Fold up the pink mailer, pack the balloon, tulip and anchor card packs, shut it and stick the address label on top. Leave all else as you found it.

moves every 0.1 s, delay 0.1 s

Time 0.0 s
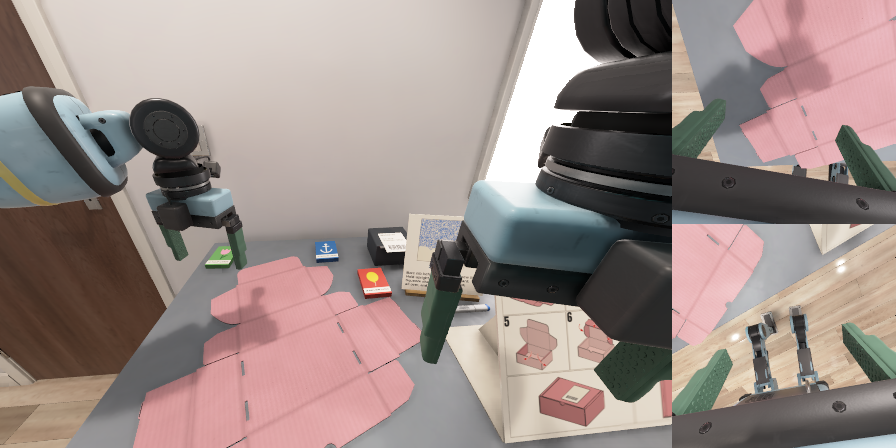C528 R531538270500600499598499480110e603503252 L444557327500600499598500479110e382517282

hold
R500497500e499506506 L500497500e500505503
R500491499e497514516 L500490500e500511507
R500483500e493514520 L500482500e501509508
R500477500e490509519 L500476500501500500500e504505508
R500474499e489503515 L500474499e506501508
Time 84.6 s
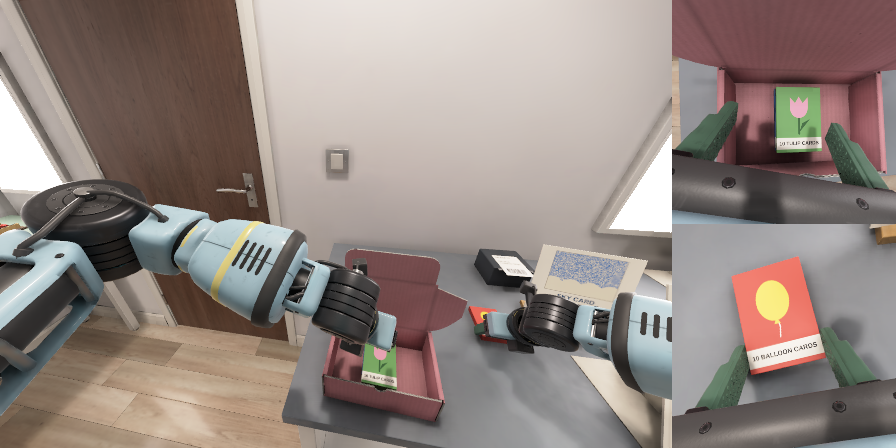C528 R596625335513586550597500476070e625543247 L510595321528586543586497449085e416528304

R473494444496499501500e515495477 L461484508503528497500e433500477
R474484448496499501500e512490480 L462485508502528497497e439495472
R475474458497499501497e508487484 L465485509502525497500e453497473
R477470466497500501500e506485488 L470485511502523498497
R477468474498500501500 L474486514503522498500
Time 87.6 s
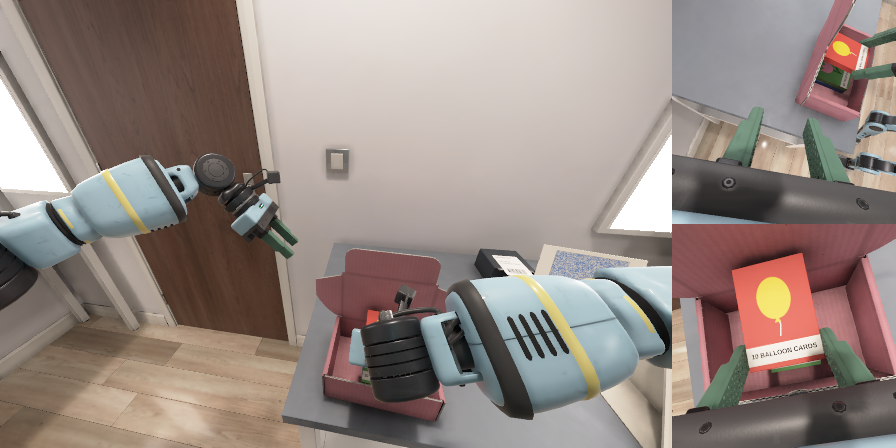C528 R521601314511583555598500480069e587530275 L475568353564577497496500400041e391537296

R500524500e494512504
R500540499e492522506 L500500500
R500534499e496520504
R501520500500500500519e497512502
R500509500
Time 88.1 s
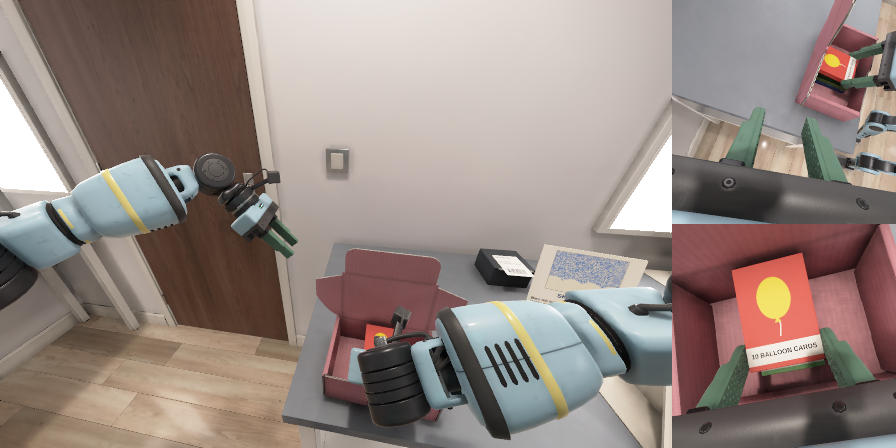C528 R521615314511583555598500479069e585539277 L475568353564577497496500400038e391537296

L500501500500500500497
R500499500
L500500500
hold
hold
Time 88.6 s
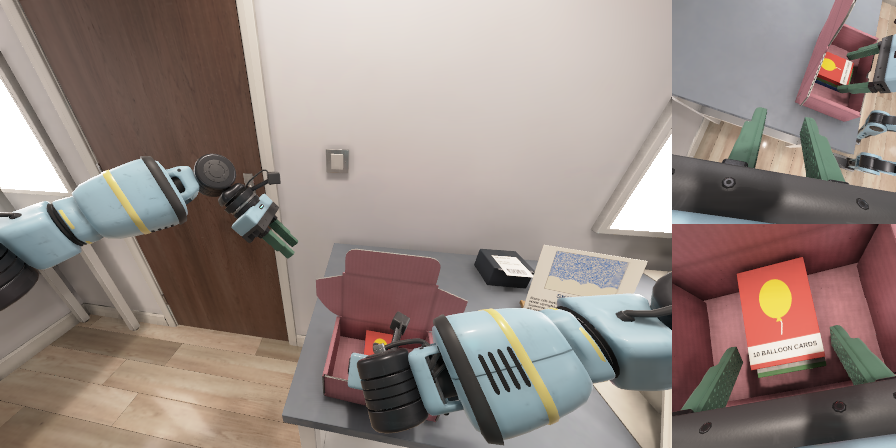C528 R521616314511583555598500479088e585539277 L475568353564577497496500400035e391537296

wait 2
R500490500
R500478500500499500500
R503465501501495500500
R507459501502489501500e523472486
R514465501502482501500
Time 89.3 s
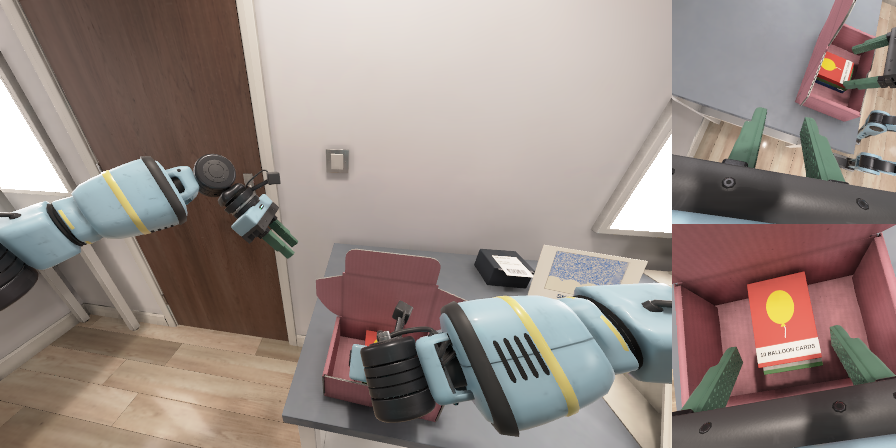C528 R522605314508582556599501485088e591531274 L475568353564577497496500400035e391537296

R521474501502476501460
R524479500503474502460
R525480498503473502460e548493460
R524479496503473502469e543491457
R522478495503474502500e535490458
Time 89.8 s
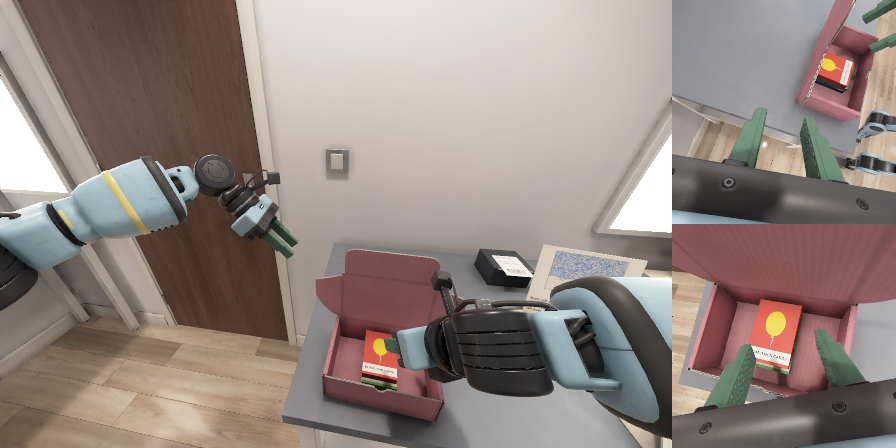C528 R533591314479580557595504531045e616524254 L475568353564577497496500400035e390537296

R519480496503476501500e528492463
R517482496503478501500e519491469
R516482497503479501500e515496474
R516482498503480501500e517513478
R516483499502480501500e516524484
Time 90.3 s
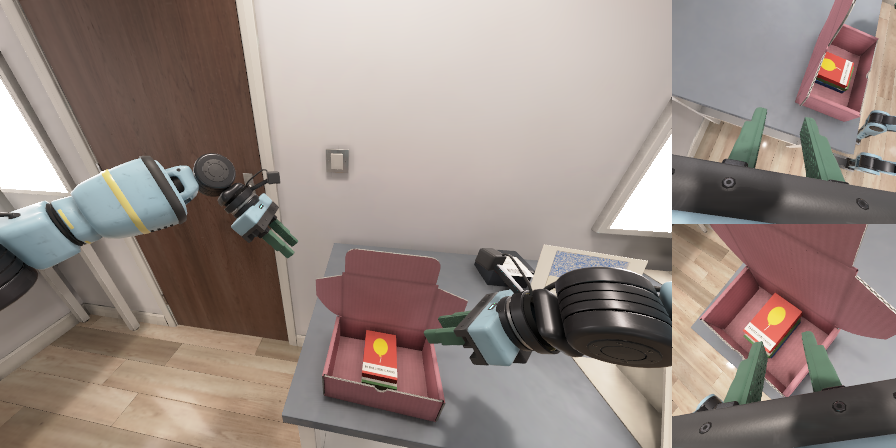C528 R543580312453575546573504568036e628523237 L475568353564577497496500400035e391537296

R518484500502479501500e513526488
R520482502503477501500e509523492
R521482505503475501500e503518501
R522482508503473501500
R525482516502478501500
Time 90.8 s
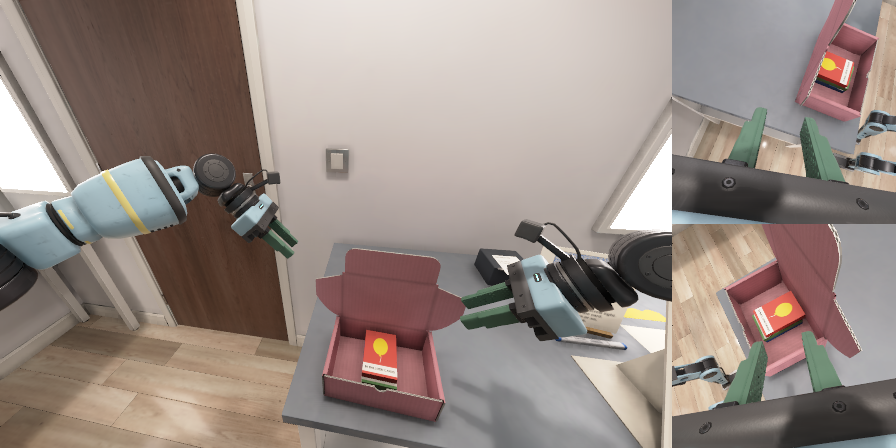C528 R554570313436572526538502592036e632534235 L475568353564577498496500400035e391537296

R531483526501487501500
R526486525501493501500
R513493512
hold
R500500500
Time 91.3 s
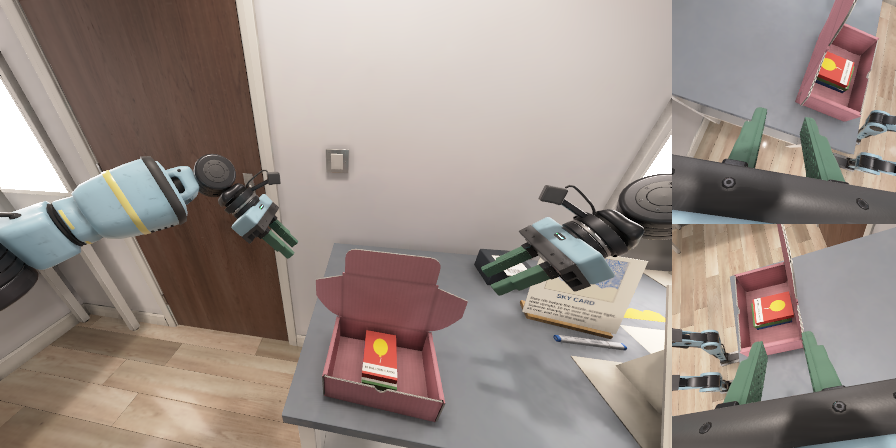C528 R565563322430570514520500598036e628535242 L475568353564577497496500400035e391537295

hold
R494507506500501501500 L506507503500498497495
R483519513501500503500 L517518508500496493500
R475528517501500505500e491513516 L524527509500495491500
R472530518501500506500e489515518 L527529507501494491500
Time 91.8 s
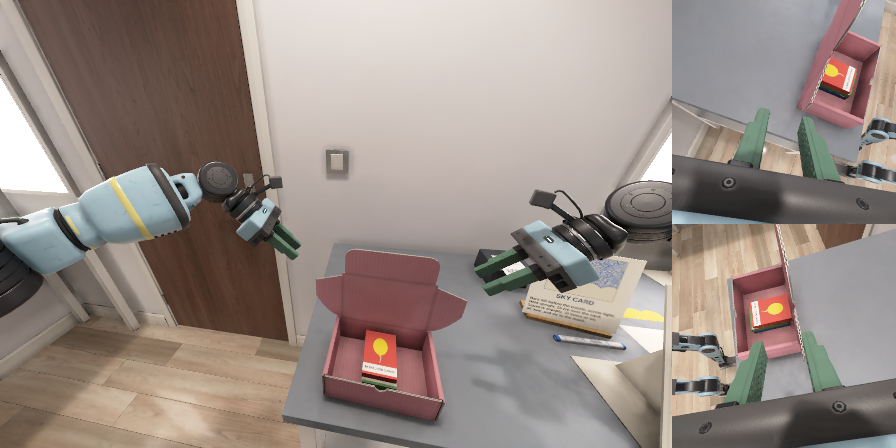C527 R560568326428568515520500598036e626539246 L480573355569572500500500400030e392543297

R470529514501500504500e489515516 L527529500501496494500
R468528509e489512514 L527528494
R475522504e491508511 L521522493
R488510502 L510510497
L502502499
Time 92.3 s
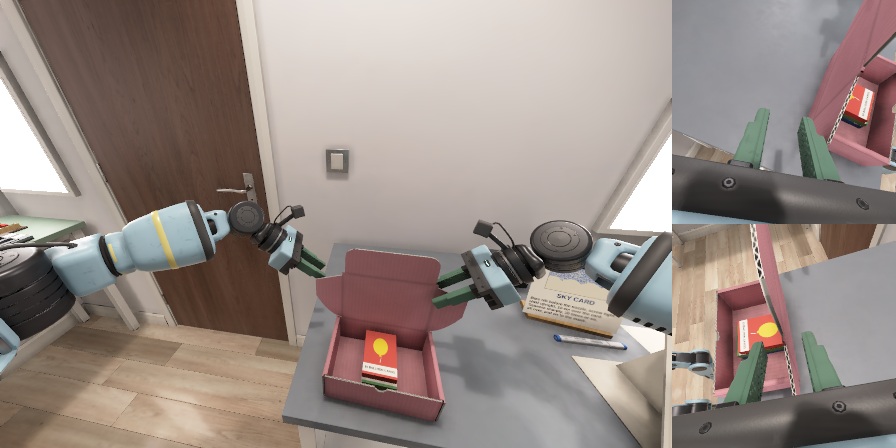C528 R545582331425564515520500598036e621544253 L493587354574567504505500400030e396548299

hold
R501500499500500500464
hold
hold
hold
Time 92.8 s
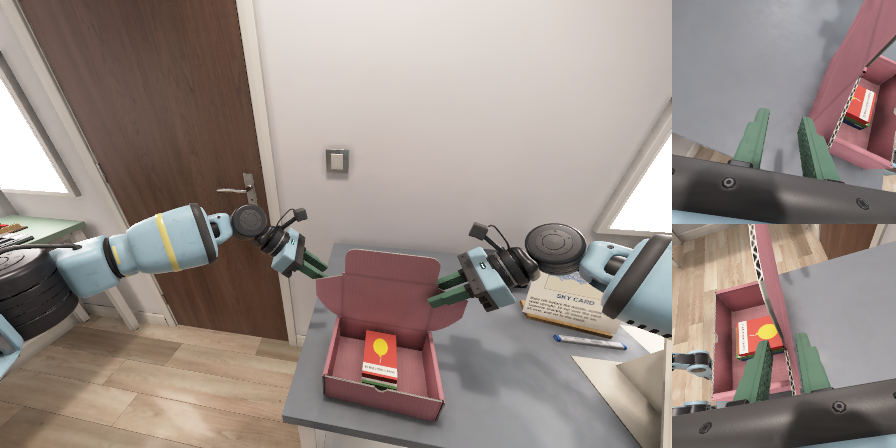C528 R545582331425564515520500598010e621544253 L493587354574567504505500400030e396548299

hold
hold
L499500495
L497500486
L496500480500500500504
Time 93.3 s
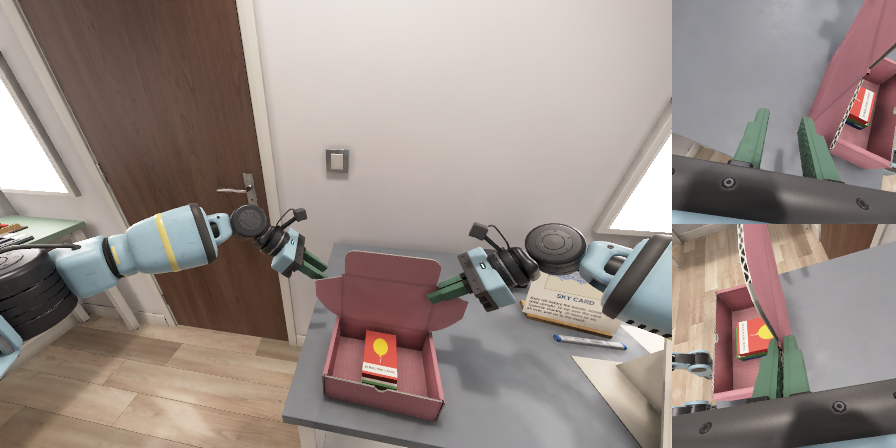C528 R545582331425564515520501598002e621544253 L493587352574567504505500400030e393548298

L498500478e486496492
L503500479500500499510e491495495
R500500501 L509500481
L516500484499501499505
L522500489499503497500
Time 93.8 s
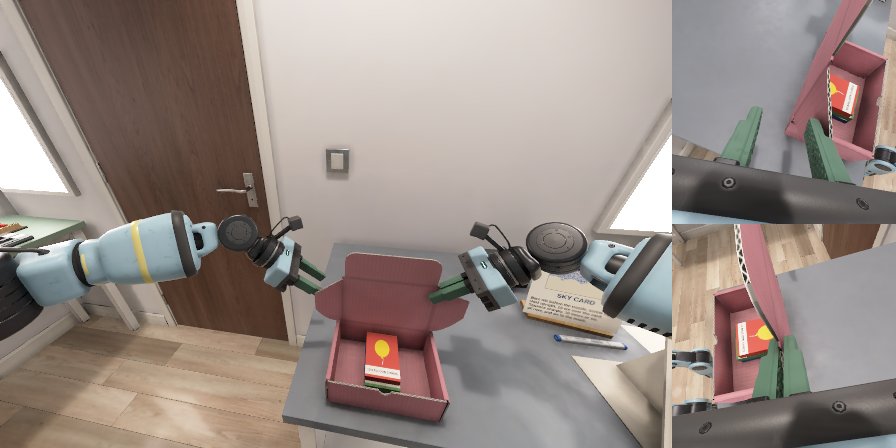C528 R546582331425564514519500598002e621544253 L494587342574567504505500400048e390546295

L525500492500505496494
L525500493500506497500
L524500494500507497486
L523500496500507497500
L519500500500507498486e518504508
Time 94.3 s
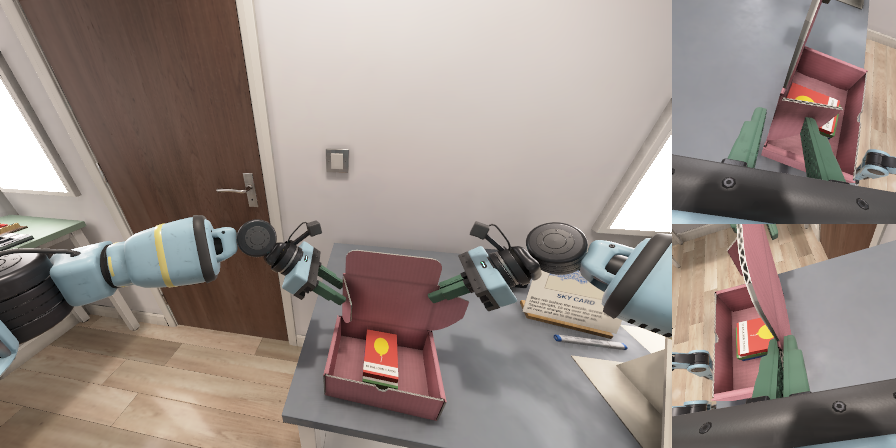C528 R546582332425564516521500598002e621544253 L506587337578563496494500400034e398550300

L513500503500508499500e518503508
L509500503500509500490e517504507
L504501502500510500479e515506506
L501500501500509499500e511504504
hold
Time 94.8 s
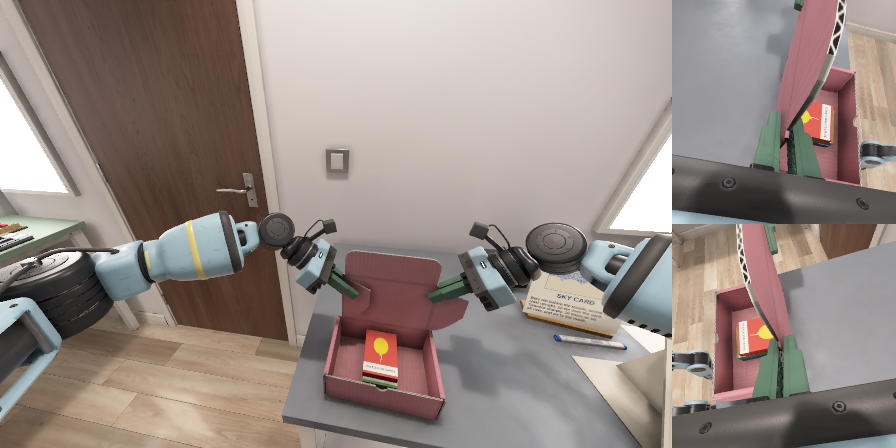C528 R546582331425564515520500598002e621544253 L511587338577562482477500403007e406552303

R499500500500500500524
L501500500
hold
hold
R509493500500500500504
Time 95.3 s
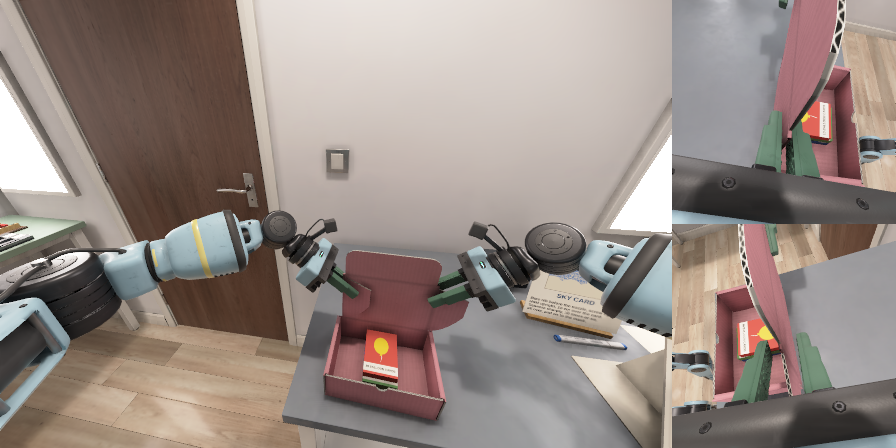C528 R545582331425564515520500598026e621544253 L511587338577561481475500403006e406553303

R525480499
R537478504500505500500
R539490516500512499500e507492491
R531511521500516498500e505496493
R520533515499516497500
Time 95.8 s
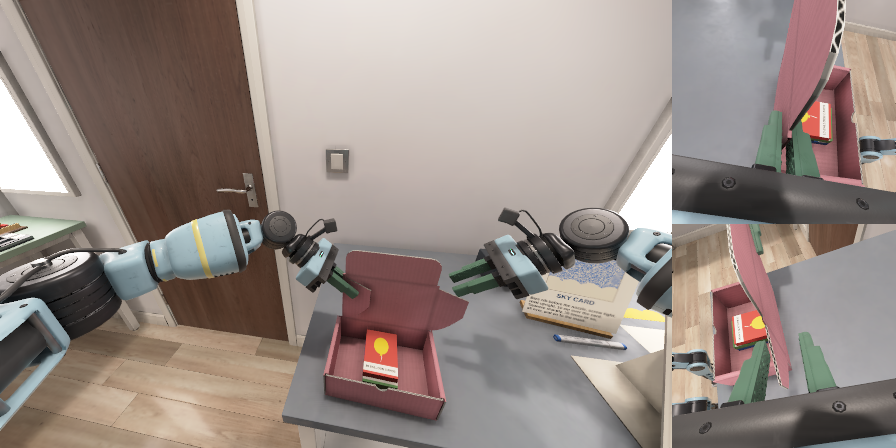C527 R560576336428565524532500595030e624541249 L511587338577561481476500403006e406553303

R509535501499512498500
R501518488500506499500
R496503481501502500504
R493499480
R489499482500500500512
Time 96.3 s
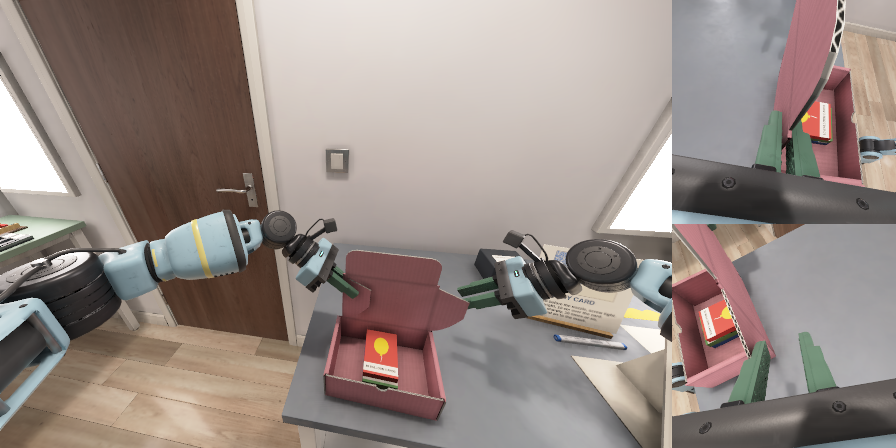C528 R563586333434567534545500589034e629544241 L511587338577561480475500403006e406553303

R484499486e502493496
R479500492500498501504
R475500498501497503500
R474500502501495504494
R475499503501494504500
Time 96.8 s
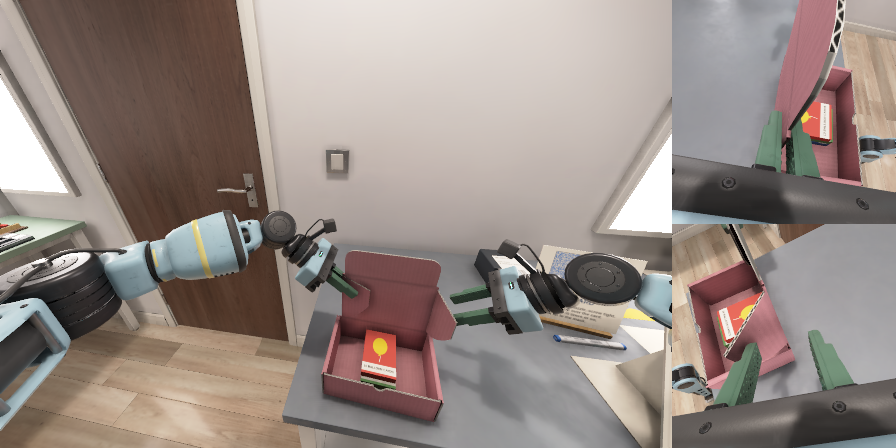C528 R554587328431565533543500590047e628544243 L510587339577561481476500403006e406553303

R476499504501493503492
R478500505501493502500
R483501508501493502486e489503515
R490501509500492501500e488503516
R493501506500490500490
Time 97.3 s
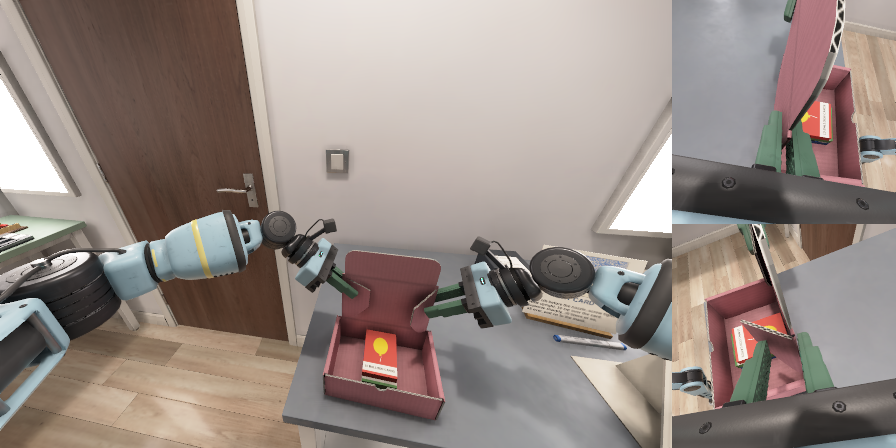C527 R543586330425561524530500595020e622547251 L510587338577561481475500403006e406553303

R497501504500490500480
R498500501500492500500
R499501501500496500500
hold
L501500499500500500500
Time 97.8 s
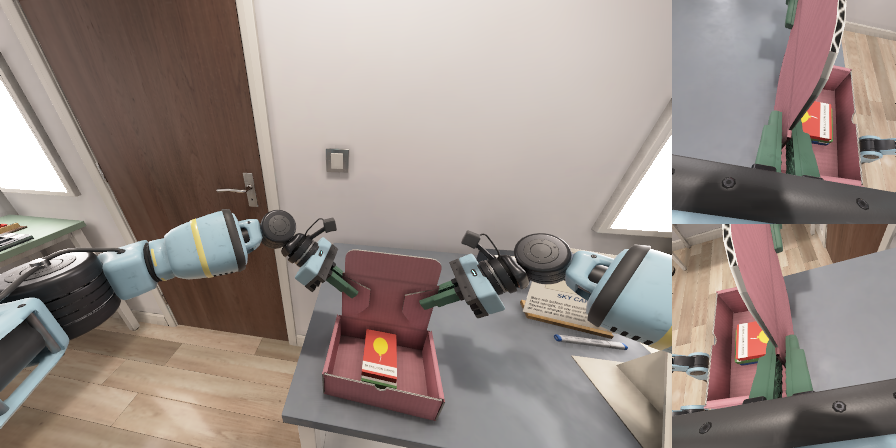C528 R542586332422561513517500599006e619548255 L510587338577561481476500403006e406552303

hold
hold
L501500499500500500530
hold
L501500500
hold
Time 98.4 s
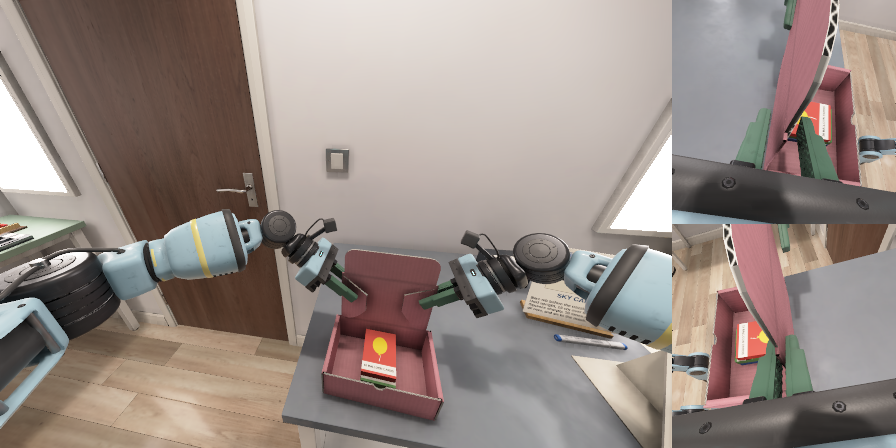C528 R542586332422561513517500599006e619548255 L511587338577561481475500403036e406552303

hold
hold
L492493502500500500494
L477480505
L467469508501499502500
L469464508502499504500
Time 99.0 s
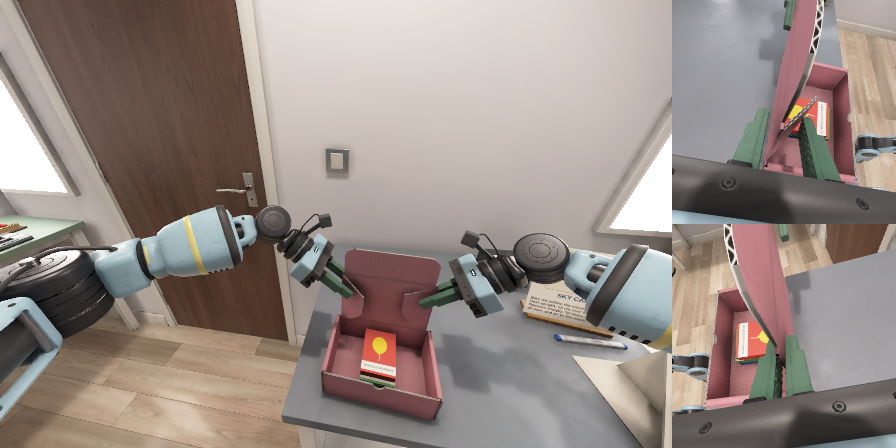C528 R542586332422561513517500599006e619548255 L504581340576562481476500403030e401549301

L480461510504499508500e496469498
L494460513508498515500
L511463512510496520500
L527471509511496522500
L537480507511496521500
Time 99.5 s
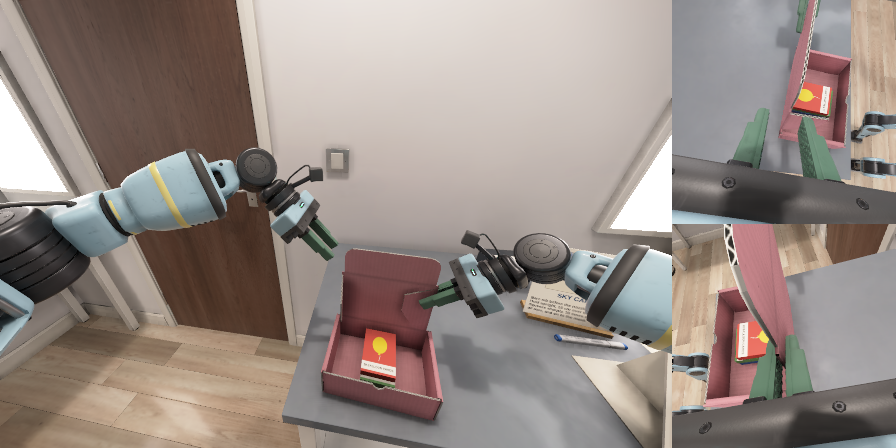C527 R542586332422561514517500599006e619548255 L501560345559580494479508402030e411529303

L542485506511496520500e562464503
L542492504511496520500e565466497
L542501499511496521500
L541512495511496521500
L539519493511496520500
